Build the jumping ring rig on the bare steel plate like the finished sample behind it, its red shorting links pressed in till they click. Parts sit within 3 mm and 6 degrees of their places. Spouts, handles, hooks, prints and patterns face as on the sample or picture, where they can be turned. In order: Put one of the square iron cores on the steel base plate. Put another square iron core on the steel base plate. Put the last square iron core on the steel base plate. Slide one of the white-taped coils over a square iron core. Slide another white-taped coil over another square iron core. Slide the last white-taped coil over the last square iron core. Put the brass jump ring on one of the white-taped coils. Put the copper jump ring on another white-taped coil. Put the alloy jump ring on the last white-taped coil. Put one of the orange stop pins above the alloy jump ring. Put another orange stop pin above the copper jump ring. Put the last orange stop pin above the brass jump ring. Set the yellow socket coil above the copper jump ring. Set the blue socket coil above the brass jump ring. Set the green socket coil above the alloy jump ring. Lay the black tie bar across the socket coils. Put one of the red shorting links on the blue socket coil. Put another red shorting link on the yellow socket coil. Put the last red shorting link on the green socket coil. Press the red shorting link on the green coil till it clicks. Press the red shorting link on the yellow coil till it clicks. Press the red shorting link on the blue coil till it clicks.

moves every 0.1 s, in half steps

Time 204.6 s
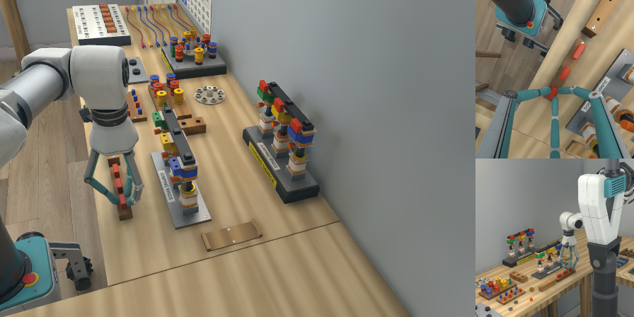C541 R449653383500600500593500537015t500485700i512507699m490507700e431554297

hold
Rt500506498m505496498
Ri497496499
hold
Ri497496498
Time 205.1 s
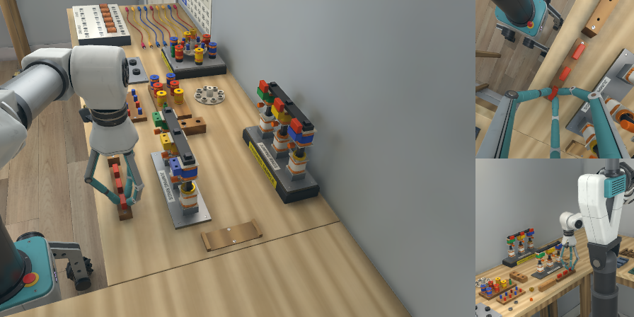C541 R449653383500600500593500537013t500486699i510507699m491507699e431554297

hold
R498494500
R498478500
R502456502
R522430502
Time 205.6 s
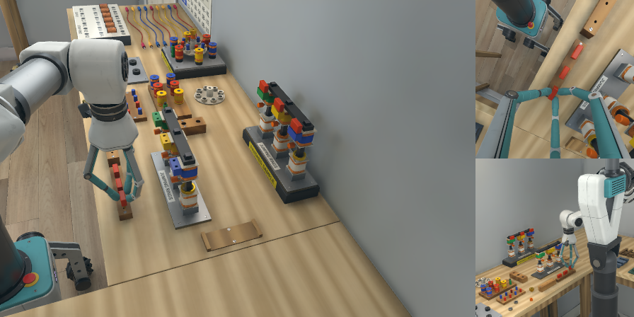C541 R449649383500600500593500537012t500486699i510507699m491507699e431552297

R544412502t500505499i497496499m503495499
R566400500500498502500
R574394500
R578392500
R578390500498500502500
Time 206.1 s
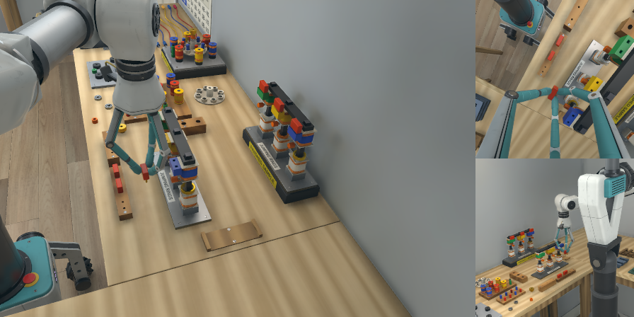C541 R463628383499600500593500538013t500486700i510507699m491506699e435544296

R580392500e526458512
R578400502
R558442502500500502500
R534484502500500502500
R512510500i498496499
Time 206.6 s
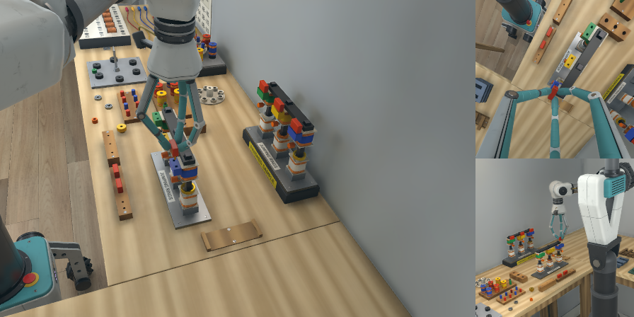C541 R477615383497600500593502537013t500486700i510507699m491506699e440538299

hold
hold
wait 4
R498500502
R498504502500502500500
R496510502
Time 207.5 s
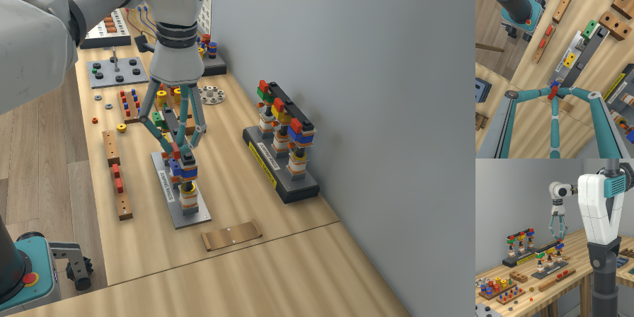C541 R477616383498600500593502537013t500486700i510506699m491506699e440539300

R496512500
R496512500500502500500
R498510500
R498510502
R498512502
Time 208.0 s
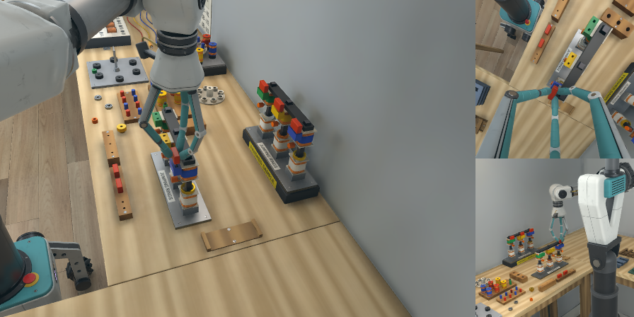C541 R477619383497600500593503536013t500486700i510506699m491506699e440540300

R496510502
Rt500506498i499496499m502496498
hold
hold
hold
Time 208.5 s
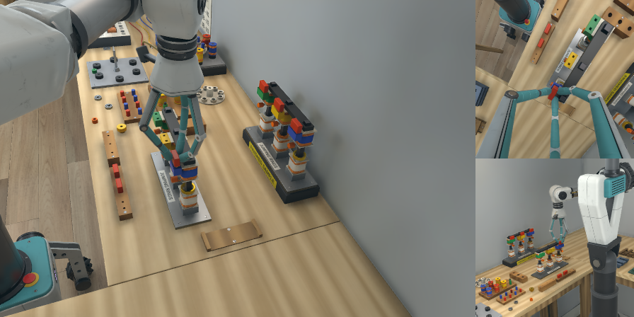C541 R477620383497600500593502536013t500486700i511506699m491506699e439541300

hold
Rt500503499i499498499m501498499
Rt500500501i500500501m500500501
Rt500499500i501500500m499500500
Rt500499500i502501500m498501500
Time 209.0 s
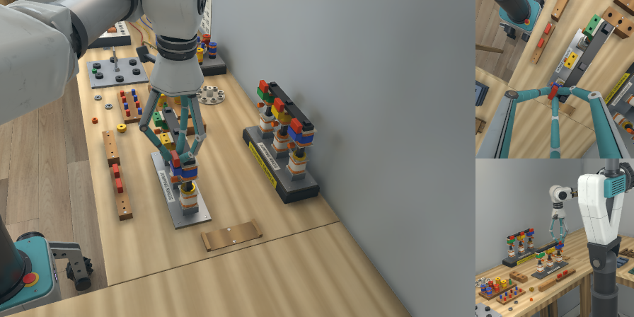C541 R477620383497600500593502536015t500484700i511507700m490507699e439541300

Rt500498499i502501499
Rt500497500i503501500m497501500
Rt500498500i503501500m497501500
Rt500499500i502501500m497501500
hold
Ri501501500m498501500
hold
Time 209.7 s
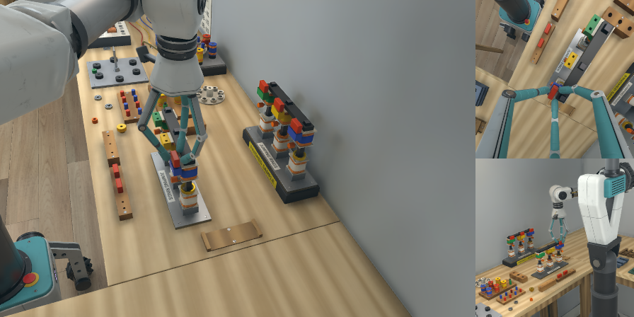C541 R477620383497600500593502536024t500481700i516509699m485509699e439541300

hold
R498478502
R494460502
R472458510
R444474520
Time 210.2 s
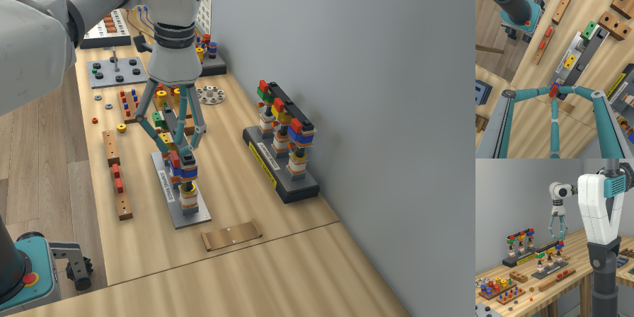C541 R475616383497600500593502536025t500481700i516509699m484510699e440539300

R418506530498500498500
R406534534
R400556536
R402566536
R408576534
